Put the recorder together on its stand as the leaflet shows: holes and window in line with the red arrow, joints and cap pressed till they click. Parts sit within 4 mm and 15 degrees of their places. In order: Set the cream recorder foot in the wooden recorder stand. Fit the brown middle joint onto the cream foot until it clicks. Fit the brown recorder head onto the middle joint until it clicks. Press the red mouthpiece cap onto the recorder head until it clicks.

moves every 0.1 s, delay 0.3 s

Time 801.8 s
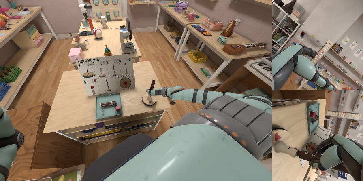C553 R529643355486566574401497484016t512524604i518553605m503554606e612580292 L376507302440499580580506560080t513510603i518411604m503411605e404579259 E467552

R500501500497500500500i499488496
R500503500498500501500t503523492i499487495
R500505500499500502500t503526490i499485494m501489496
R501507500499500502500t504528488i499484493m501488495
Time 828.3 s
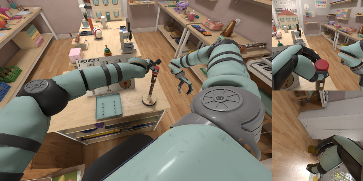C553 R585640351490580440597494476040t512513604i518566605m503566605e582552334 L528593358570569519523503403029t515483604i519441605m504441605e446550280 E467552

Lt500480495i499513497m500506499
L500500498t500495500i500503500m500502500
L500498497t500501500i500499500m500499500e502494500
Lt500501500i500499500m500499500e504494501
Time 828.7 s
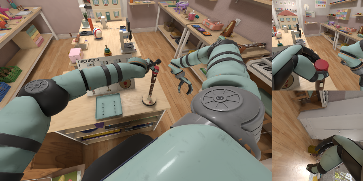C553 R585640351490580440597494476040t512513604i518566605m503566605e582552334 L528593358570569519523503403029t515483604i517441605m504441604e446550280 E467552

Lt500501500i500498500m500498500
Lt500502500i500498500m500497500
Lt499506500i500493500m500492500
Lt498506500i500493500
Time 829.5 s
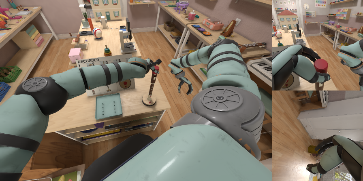C553 R585640351490580440597494476040t512513604i518566605m503566605e582552334 L528592357569570519523503403046t514491605i518432606m503432605e446548280 E467552

L488481495e488484500
L483474493m500496500e484472499
L479470492t500502500e482469498
L476466491e477471496
L475464491e476473493
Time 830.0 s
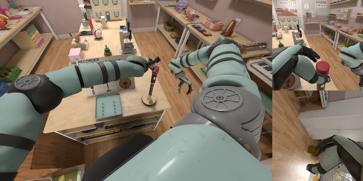C553 R585640351490580440597494476040t512513604i518566605m503566605e582552334 L524588356569569519524503403054t513494605i518427606m503428606e441542279 E467552

L478468492e481476493
L484475493e488480494
L491485495
hold
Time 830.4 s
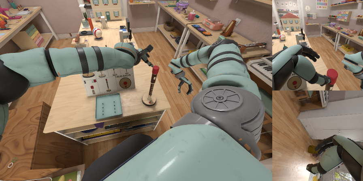C553 R585640351490580440597494476040t512513604i518566605m503566605e582551334 L514573353569569519524503403056t513495605i518427606m503427605e430529277 E467552

hold
hold
hold
hold
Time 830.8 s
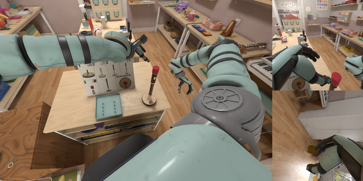C553 R585640351490580440597494476040t512513604i518566605m503566605e582552334 L511568352569569519523503403056t513495605i518427606m503427605e428526276 E467552

hold
hold
hold
hold
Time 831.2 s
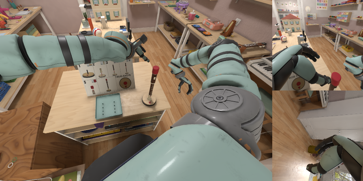C553 R585640351490580440597494476040t512513604i518566605m503566605e582552334 L511568352569569519523503403056t513495605i518427606m503427605e428526275 E467552

hold
hold
hold
hold
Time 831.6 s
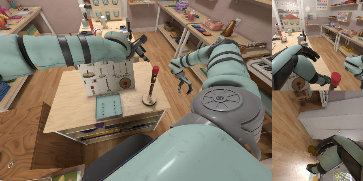C553 R585640351490580440597494476040t512513604i518566605m503566605e582552334 L511568352569570519523503403056t513495605i518427606m503427605e428527276 E467552

done
